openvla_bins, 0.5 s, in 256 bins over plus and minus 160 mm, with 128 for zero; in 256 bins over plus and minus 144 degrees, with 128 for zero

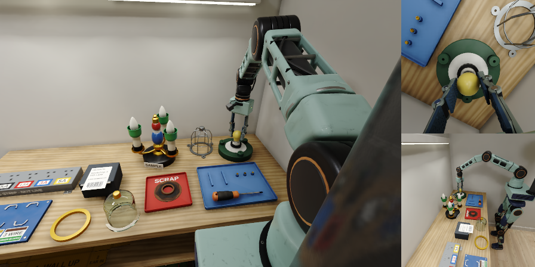R 181 3 927, -2 86 51, -83 -30 46, 43. Base. Camera 580, 2 -86 -51

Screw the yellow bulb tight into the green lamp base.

128 128 128 128 137 133 71 128 128 128
